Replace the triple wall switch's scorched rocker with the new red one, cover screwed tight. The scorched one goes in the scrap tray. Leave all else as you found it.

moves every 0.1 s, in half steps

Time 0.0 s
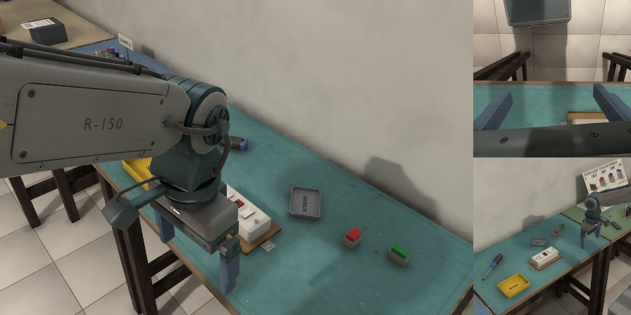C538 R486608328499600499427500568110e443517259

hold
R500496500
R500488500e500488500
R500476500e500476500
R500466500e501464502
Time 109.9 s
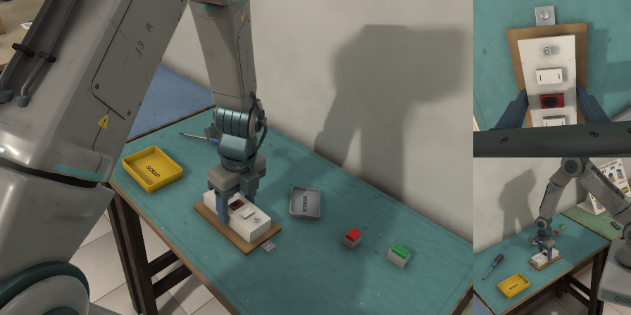C538 R501643385500600500575500566060e486504351

hold
R499500498500500500497
hold
R499500498500500500497
R500500500500500500507
hold
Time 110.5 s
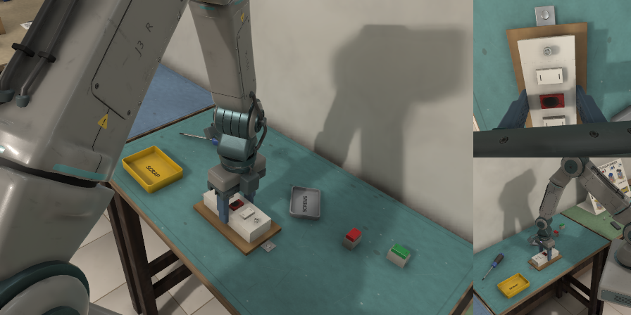C538 R501643385500600500575500566060e486504351

hold
hold
R500498500
R500496500
R500494500500500500497
hold
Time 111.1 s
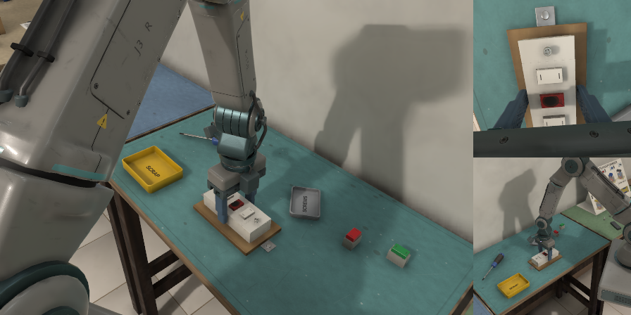C538 R501642385500600500575500566062e486504350

R500498500498500501497
hold
R500500500500500500497
hold
R500500500500500500497
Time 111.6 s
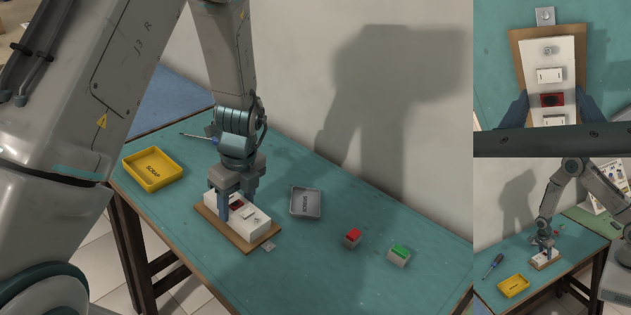C538 R501642385499600499575501566058e486504350

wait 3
R500496500500500500504
R500490500
R500478500
R499468498
R499458498
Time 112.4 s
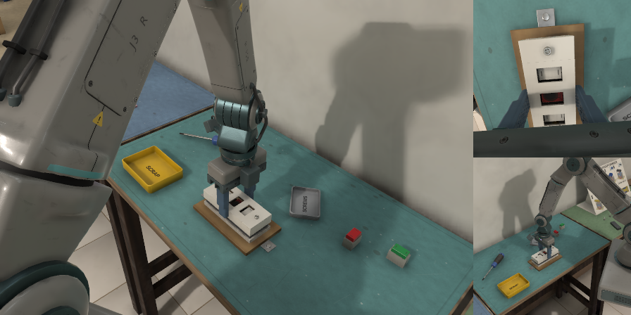C538 R501638385499600499575501566058e485501348

R500454500
R501468502
hold
hold
hold
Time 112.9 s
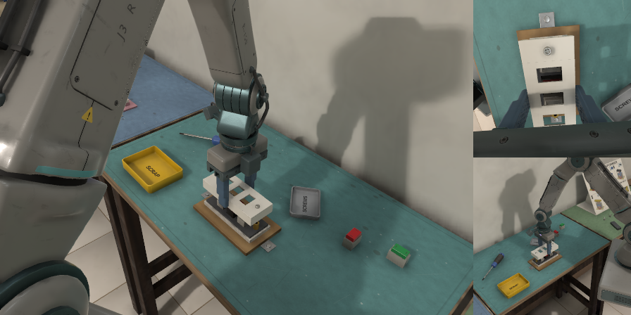C538 R501632385499600499575501566058e483497345

R521484480
R544472459
R563476440
R571490429
R574498427e548492454
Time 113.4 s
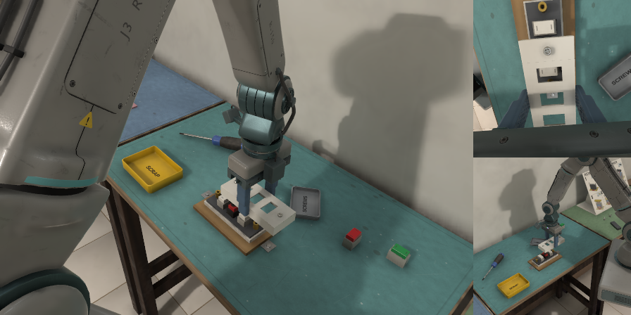C538 R512628374499600499575501566058e489493336

R576500426499500498500e548496454
R576500426
R574502427
R566514436
R556530448
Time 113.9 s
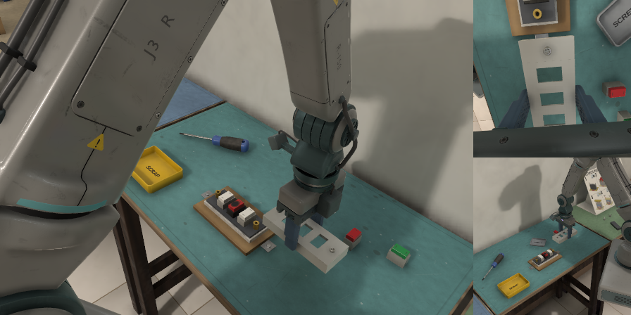C538 R531629356500600499575501566058e501493325

R538554464
R521572480
R507568492
R502548499
R500530500
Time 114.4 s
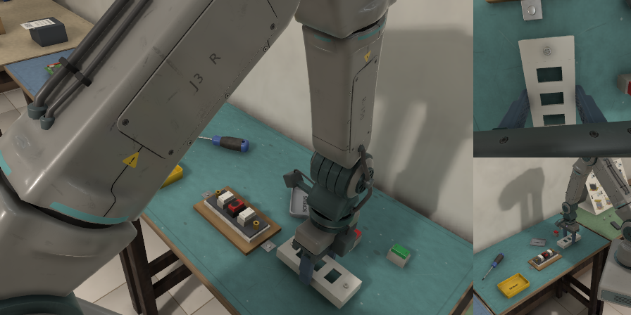C538 R536644351500600499575501566058e511503329

R500520500
R500512500
R500506500500500500515
hold
hold
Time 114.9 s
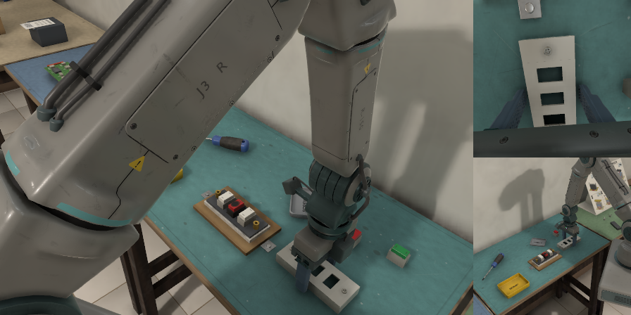C538 R536647351500600499575501566073e513506330

hold
hold
hold
R500476500
R498448501
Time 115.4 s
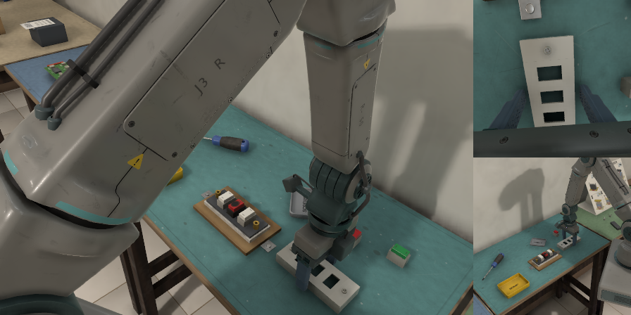C538 R536644351500600499575501566073e512504330

R490424507
R479418520e454444472
R461434541
R441458556
R425482572
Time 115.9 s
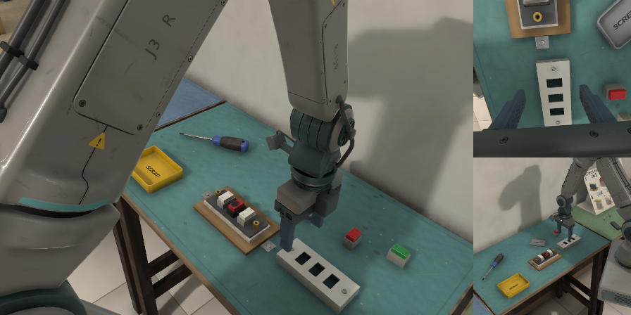C538 R527628360500600499575501566073e500493327

R417494582
R413500587
R412502585
R414506582
R425510572501500502478
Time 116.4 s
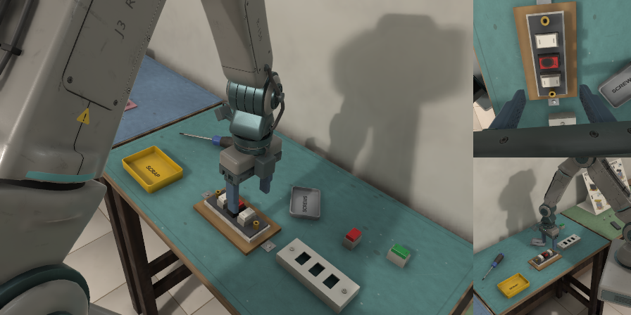C538 R504628381500600499575501566067e485494340

R454514545
R483512516
R501506502e507504501
Re507502496
hold
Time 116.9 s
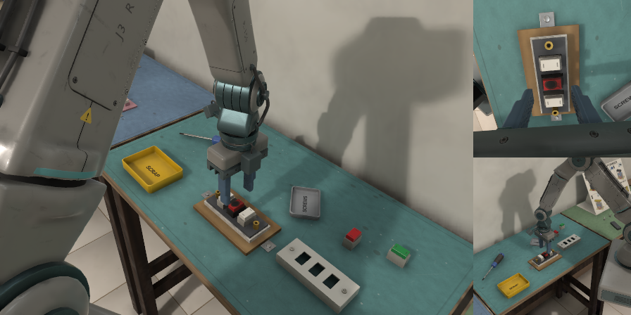C538 R501630385499600499575501566051e483496344

R500500500
R500502500
R500520500502500499500
R498538501
R498544501502500499500
R501536502
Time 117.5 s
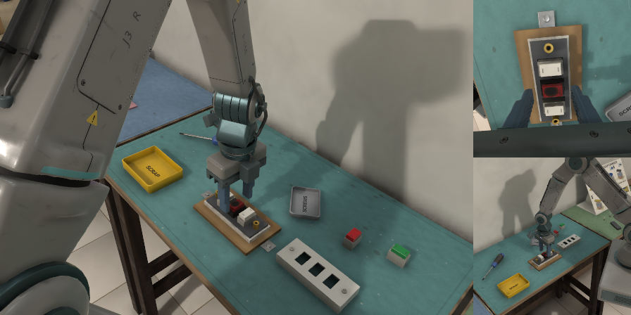C538 R500637385500600500575500566051e484500347

R502528499
R500520500
R500512500
R500506500
hold
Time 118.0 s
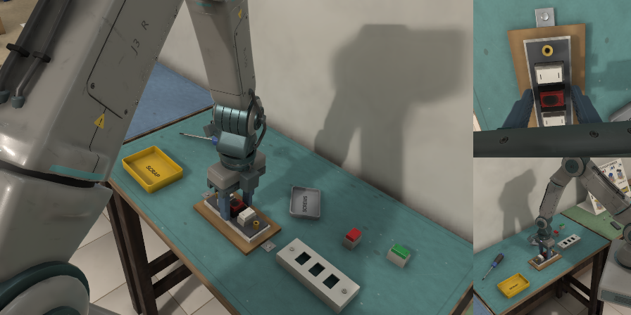C538 R501641385500600500575500566051e485503350

hold
R500500500500500500460
R499500498500500500460
R499500498500500500460
R500500500500500500490
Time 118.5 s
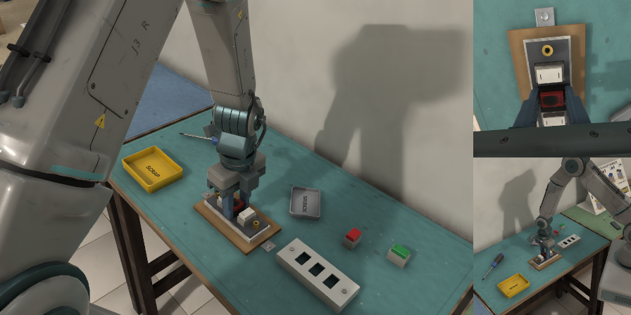C538 R501641385500600500575499566033e485503350

R500500500500500500490
R500500500500500500490
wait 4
R499492498
R499486498
R499478498
R499468498
